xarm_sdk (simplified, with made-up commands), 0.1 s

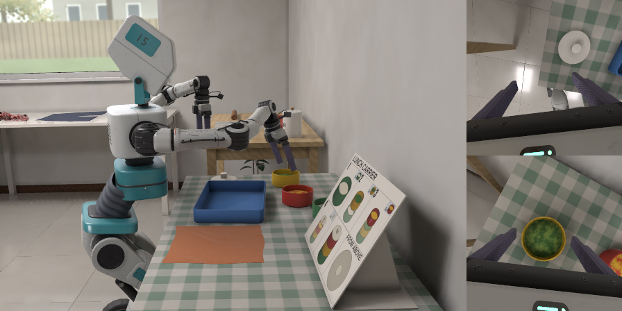R 645 -79 92, 34 1 -94, 0 -100 0, 128. L 360 200 174, 0 0 -100, 0 -100 0, 128. Base. Camera -161 -1843 571, 30 93 -22, 95 -31 -3
right.set_servo_cartesian([645.2, -79.5, 92.2, -179.7, -19.9, 0.1])
right.set_gripper_position(850)
left.set_servo_cartesian([360.0, 200.0, 174.3, 180.0, 0.0, 0.0])
left.set_gripper_position(850)
base.move(0.0, 0.0, 0.0)

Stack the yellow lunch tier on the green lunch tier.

right.set_servo_cartesian([645.1, -79.5, 87.7, -179.8, -20.0, 0.1])
